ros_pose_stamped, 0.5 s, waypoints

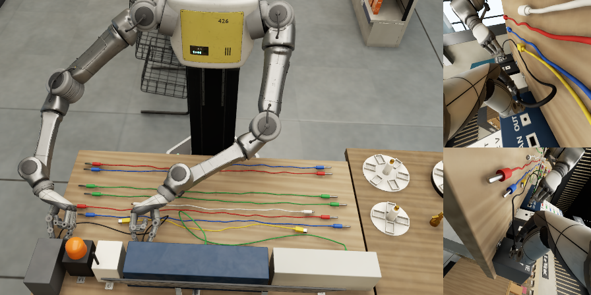R 763 -454 48, 89 -1 -45, 1 100 0, 13, tips 15 30 134, 16 71 135, 7 47 80, -11 43 71. L 764 -190 48, 89 0 -45, 0 100 0, 12, tips 15 -31 134, 16 -71 135, 7 -47 80, -11 -44 71. Base. Camera 1385 48 1246, -65 0 -76, -3 100 3
right_pose: {position: {x: 0.7631, y: -0.4539, z: 0.0480}, orientation: {x: 0.003, y: 0.852, z: -0.002, w: 0.523}}
right_gripper: {position: 0.0125}
right_thumb: {thumb_x: 0.0152, thumb_y: 0.0303, thumb_z: 0.1341}
right_index: {index_x: 0.0165, index_y: 0.0710, index_z: 0.1352}
right_middle: {middle_x: 0.0072, middle_y: 0.0471, middle_z: 0.0798}
right_ring: {ring_x: -0.0106, ring_y: 0.0431, ring_z: 0.0712}
left_pose: {position: {x: 0.7636, y: -0.1900, z: 0.0476}, orientation: {x: 0.001, y: 0.853, z: -0.001, w: 0.523}}
left_gripper: {position: 0.0121}
left_thumb: {thumb_x: 0.0153, thumb_y: -0.0309, thumb_z: 0.1344}
left_index: {index_x: 0.0163, index_y: -0.0712, index_z: 0.1355}
left_middle: {middle_x: 0.0071, middle_y: -0.0472, middle_z: 0.0798}
left_ring: {ring_x: -0.0111, ring_y: -0.0438, ring_z: 0.0708}
base: {forward: 0.0000, left: 0.0000, turn_left: 0.000}

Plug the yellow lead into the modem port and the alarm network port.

right_pose: {position: {x: 0.7570, y: -0.4543, z: 0.0571}, orientation: {x: 0.001, y: 0.853, z: -0.001, w: 0.523}}
right_gripper: {position: 0.0126}
right_thumb: {thumb_x: 0.0157, thumb_y: 0.0293, thumb_z: 0.1341}
right_index: {index_x: 0.0163, index_y: 0.0719, index_z: 0.1352}
right_middle: {middle_x: 0.0071, middle_y: 0.0470, middle_z: 0.0796}
right_ring: {ring_x: -0.0106, ring_y: 0.0434, ring_z: 0.0709}
left_pose: {position: {x: 0.7518, y: -0.1906, z: 0.0643}, orientation: {x: 0.003, y: 0.851, z: -0.002, w: 0.525}}
left_gripper: {position: 0.0125}
left_thumb: {thumb_x: 0.0151, thumb_y: -0.0302, thumb_z: 0.1344}
left_index: {index_x: 0.0162, index_y: -0.0710, index_z: 0.1356}
left_middle: {middle_x: 0.0070, middle_y: -0.0471, middle_z: 0.0799}
left_ring: {ring_x: -0.0111, ring_y: -0.0438, ring_z: 0.0709}
base: {forward: 0.0001, left: -0.0001, turn_left: 0.000}
